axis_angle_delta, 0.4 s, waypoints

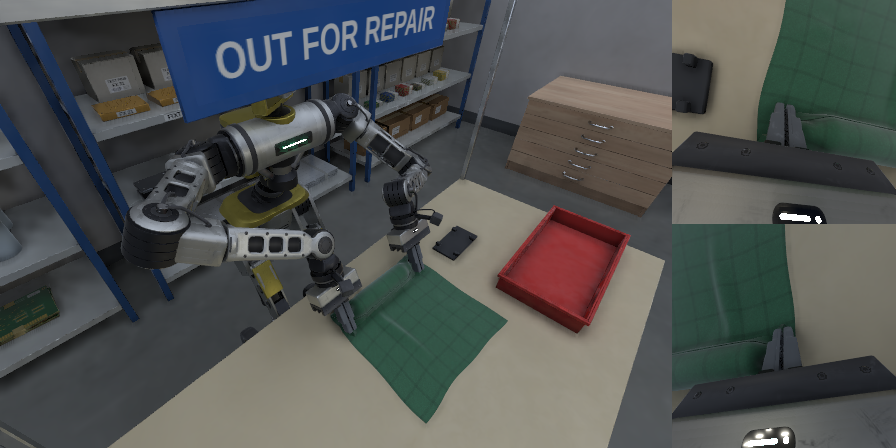R 464 -149 21, 48 1 -88, 0 -100 -1, 2. L 463 111 21, 48 -1 -88, 0 -100 1, 2. Base. Camera 750 -460 668, -56 53 -64, 69 73 0

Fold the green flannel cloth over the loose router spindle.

right gripper: 0.0
left gripper: 0.5
